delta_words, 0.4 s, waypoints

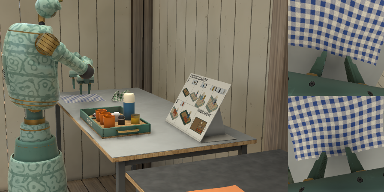R -399 490 2694, -8 98 19, 92 0 39, 44. L -487 492 2923, 2 100 -7, -92 -1 -38, 42. Base. Camera 556, 0 19 98, 100 0 0

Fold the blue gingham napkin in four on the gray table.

R right 3 down 49 near 7 L right 1 down 49 B500500500
